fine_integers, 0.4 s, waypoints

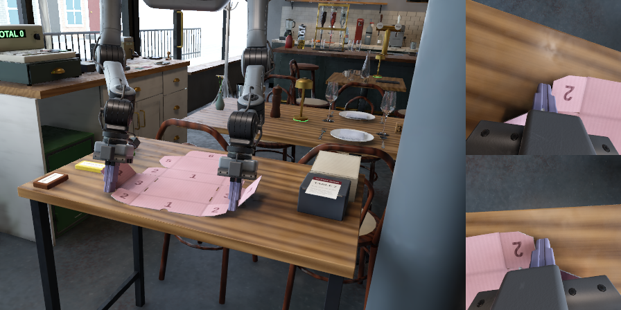R 515 -143 843, 33 -7 -94, -21 -98 0, 0. L 589 196 844, 33 -8 -94, -22 -98 0, 0. Camera 1478 181 1305, -94 1 -34, -1 100 5
51495,-14323,84292,30398,-3146,5342,0,58924,19617,84412,30364,-3325,5362,0

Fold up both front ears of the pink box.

51489,-14412,83903,30405,-3164,5359,0,58904,19754,83984,30367,-3319,5383,10
